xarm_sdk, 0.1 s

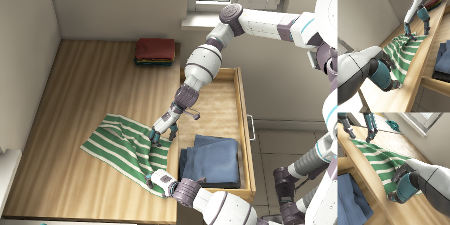R 680 -122 136, -1 0 -100, 90 43 -1, 40, tips 21 28 153, 30 88 155, 6 88 154. L 702 141 143, 18 -17 -97, -69 68 -25, 42, tips 22 -27 153, 30 -89 154, 6 -89 155. Base. Camera 682 1061 1618, -1 -67 -74, -100 1 1
right.set_servo_cartesian([680.3, -121.7, 135.6, -179.6, 0.1, 115.2])
right.set_gripper_position(286)
right.move_thumb(21.4, 27.7, 153.3)
right.move_index(30.3, 87.9, 154.5)
right.move_middle(6.0, 88.3, 154.5)
left.set_servo_cartesian([701.7, 140.6, 143.4, -165.7, 0.0, -134.6])
left.set_gripper_position(298)
left.move_thumb(22.0, -27.0, 152.9)
left.move_index(29.8, -89.4, 154.4)
left.move_middle(5.6, -89.0, 154.6)
base.move(0.0, 0.0, 0.0)

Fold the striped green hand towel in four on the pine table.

right.set_servo_cartesian([679.9, -122.1, 132.6, -179.6, 0.1, 115.1])
right.set_gripper_position(288)
right.move_thumb(23.0, 27.0, 153.6)
right.move_index(30.5, 88.2, 154.6)
right.move_middle(5.9, 88.4, 154.6)
left.set_servo_cartesian([701.1, 138.4, 139.1, -170.3, 0.2, -138.6])
left.set_gripper_position(331)
left.move_thumb(21.7, -22.5, 153.4)
left.move_index(29.8, -89.6, 154.4)
left.move_middle(5.5, -88.9, 154.6)
base.move(0.0, -0.1, 0.0)
